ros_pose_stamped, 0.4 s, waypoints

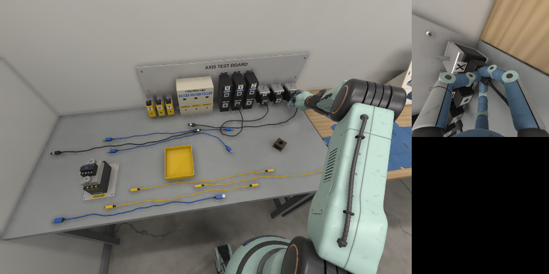R 694 -380 900, 80 -9 -60, -59 8 -80, 8, tips 0 -7 140, 12 -1 143, -11 14 145. Base. Head -8 54. Camera 40 201 1542, 59 -8 -81, -14 -99 0
pose: {position: {x: 0.6935, y: -0.3799, z: 0.9002}, orientation: {x: -0.591, y: 0.670, z: -0.332, w: 0.303}}
gripper: {position: 0.0083}
thumb: {thumb_x: 0.0000, thumb_y: -0.0066, thumb_z: 0.1398}
index: {index_x: 0.0124, index_y: -0.0011, index_z: 0.1433}
middle: {middle_x: -0.0108, middle_y: 0.0137, middle_z: 0.1448}
base: {forward: 0.0000, left: 0.0000, turn_left: 0.000}
head: {pan: -0.140, tilt: 0.940}

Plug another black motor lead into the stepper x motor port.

pose: {position: {x: 0.6942, y: -0.3799, z: 0.8982}, orientation: {x: -0.594, y: 0.666, z: -0.333, w: 0.304}}
gripper: {position: 0.0043}
thumb: {thumb_x: 0.0000, thumb_y: -0.0077, thumb_z: 0.1400}
index: {index_x: 0.0135, index_y: -0.0006, index_z: 0.1433}
middle: {middle_x: -0.0118, middle_y: 0.0147, middle_z: 0.1449}
base: {forward: 0.0000, left: 0.0002, turn_left: 0.000}
